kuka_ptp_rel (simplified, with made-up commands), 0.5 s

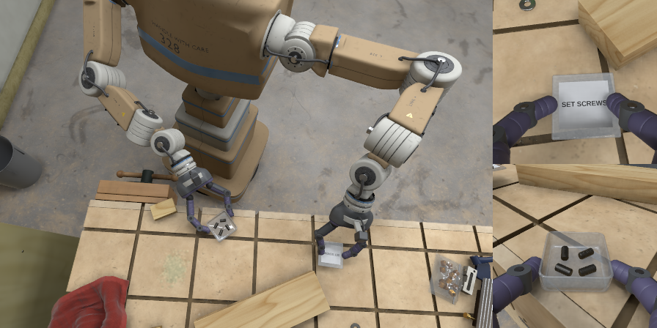R joints 64 -15 -72 66 -19 -28 150, 475 268 16, 47 81 -36, 87 -50 0, 54, tips 0 -35 146, 0 36 146. L joints 18 101 -8 113 -60 -12 -144, 428 568 45, 62 18 -77, 27 -96 -1, 43, tips 0 36 146, 0 -23 146. Torso joints 401. Camera 567 340 733, -35 -9 -93, -41 91 6

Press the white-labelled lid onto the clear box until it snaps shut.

R: PTP_REL {A1 0.01, A2 -0.05, A3 0.00, A4 -0.10, A5 0.00, A6 0.03, A7 -0.01}
R: GRIP(39.5)
L: PTP_REL {A1 -9.76, A2 3.19, A3 12.13, A4 7.84, A5 4.33, A6 7.24, A7 -3.13}
L: GRIP(27.7)
L: SET_thumb({thumb_x 0.0, thumb_y -5.2, thumb_z -1.9})
L: SET_index({index_x 0.0, index_y 5.5, index_z -3.9})
